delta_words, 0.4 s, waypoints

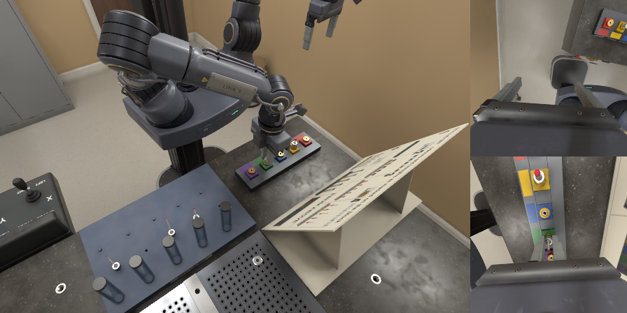R 90 602 502, 0 100 0, 54 0 -84, 14. L 264 426 848, 0 100 0, -74 0 -67, 110. Base. Camera 664, 0 77 64, 100 0 0

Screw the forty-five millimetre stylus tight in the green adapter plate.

R down 1 cw 51 close 14 L right 0 tipaway 0 B500500500
